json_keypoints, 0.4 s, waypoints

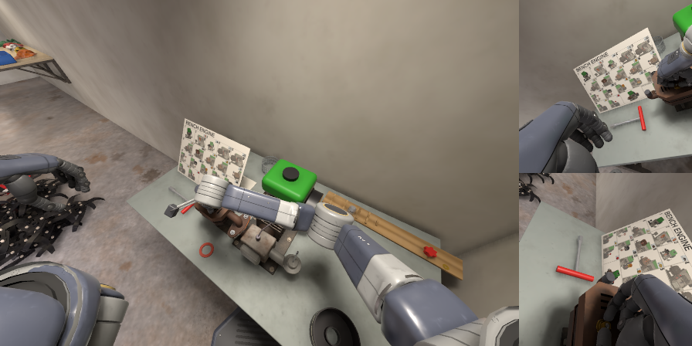R 432 219 184, 0 -1 -100, 81 59 0, 2, tips 17 34 106, 18 59 107, 7 43 66, -10 40 59, -22 40 53. L 296 437 412, 0 -1 -100, -99 17 0, 35, tips 15 -22 124, 21 -72 126, 4 -72 125, -13 -73 121, -28 -74 110. Base. Head 5 47. Camera 111 11 722, 68 5 -73, 8 -100 0
{"right": {"points": [431.3, 220.1, 304.0, 422.7, 213.0, 184.0, 440.4, 225.9, 183.9], "thumb": [17.3, 34.3, 105.9], "index": [18.3, 59.2, 107.5], "middle": [6.8, 43.3, 66.4], "ring": [-9.6, 39.8, 58.9], "little": [-21.6, 40.1, 53.3]}, "left": {"points": [296.1, 437.7, 532.1, 268.8, 441.5, 412.1, 323.2, 432.2, 412.1], "thumb": [14.7, -21.8, 124.1], "index": [21.1, -72.2, 125.6], "middle": [4.3, -71.9, 125.2], "ring": [-12.7, -72.9, 121.4], "little": [-27.9, -74.4, 109.7]}, "base": [0.0, 0.0, 0.000], "head": [0.080, 0.821]}

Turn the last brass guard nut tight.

{"right": {"points": [433.1, 222.0, 304.0, 431.8, 211.1, 184.0, 435.0, 232.1, 183.9], "thumb": [18.2, 36.0, 104.9], "index": [19.0, 58.1, 106.6], "middle": [5.8, 43.3, 73.4], "ring": [-9.5, 39.9, 65.1], "little": [-21.5, 39.1, 59.4]}, "left": {"points": [296.4, 435.6, 532.7, 269.0, 439.8, 412.7, 323.6, 431.2, 412.7], "thumb": [15.0, -21.4, 124.9], "index": [21.0, -72.1, 125.7], "middle": [4.3, -71.5, 125.4], "ring": [-12.7, -73.0, 121.3], "little": [-28.5, -73.7, 109.5]}}
